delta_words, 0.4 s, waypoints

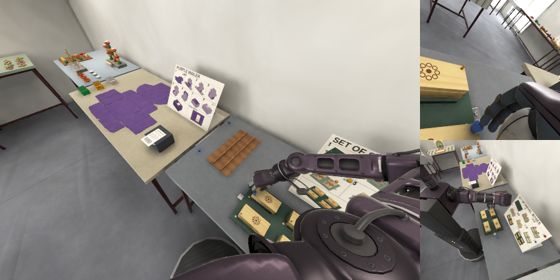R 199 575 228, -1 100 0, -100 -1 -6, 18, tips 13 23 105, 20 53 104, 5 55 105, -8 34 56, -18 32 50. Base. Camera 646, 0 75 66, 100 0 0

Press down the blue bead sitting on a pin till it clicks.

R right 4 up 2 tipright 1 open 2t500500500i501505503m500501500r500500499l500500500 B500500500
